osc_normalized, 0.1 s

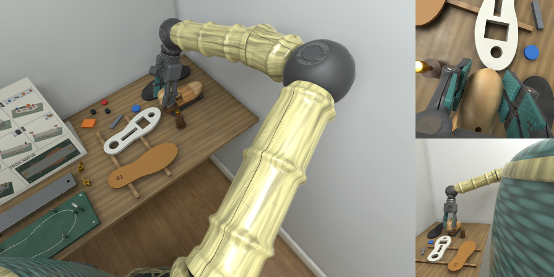R 768 -29 87, -28 27 -92, 71 71 0, 49. Base. Camera 179 -310 755, 53 13 -84, 12 -99 -7

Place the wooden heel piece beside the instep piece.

[0.000, -0.005, -0.023, 0.013, 0.009, 0.001, 0.40, 0.000, 0.000, 0.000]
